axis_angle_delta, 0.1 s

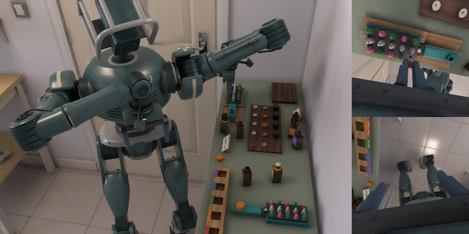R 288 19 242, 0 0 -100, 0 -100 0, 110. L -120 440 81, -2 1 -100, 90 -43 -2, 10. Base. Camera 1098 -28 952, -78 14 -61, 23 97 -7

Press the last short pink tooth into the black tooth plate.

right position: 0.0 0.0 0.0
left position: 0.0 -0.1 -1.5; rotation: 0.25 -0.97 -0.04 0.5; gripper: 0.6
base: 0.0 0.0 0.0
